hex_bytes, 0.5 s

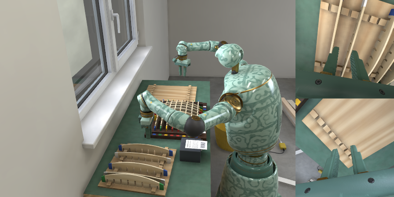R 217 820 1998, 0 100 -1, -80 0 60, 25. L -44 841 1239, 1 100 0, -22 0 -97, 25. Base. Camera 1001, -3 45 89, 100 6 0

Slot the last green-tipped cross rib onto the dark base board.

8047FE7FE800800800C626D8DDF8357F7817825C56800800800
